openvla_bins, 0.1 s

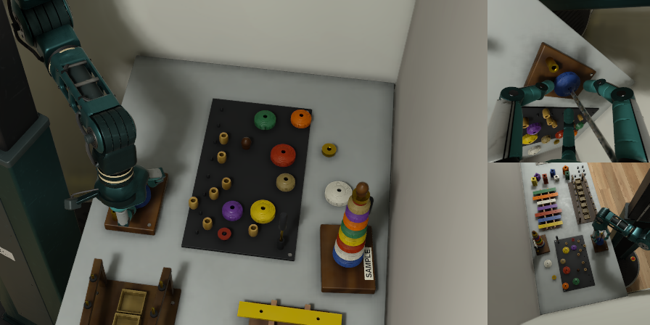R -208 53 1528, 5 15 99, 11 -98 14, 56, tips 0 -36 152, 31 18 153, -33 19 152. Base. Camera 1332, 1 -59 -81

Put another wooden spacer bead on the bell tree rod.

128 132 122 128 128 128 77 128 128 128 128 128 128 128 128 128 128 128 128
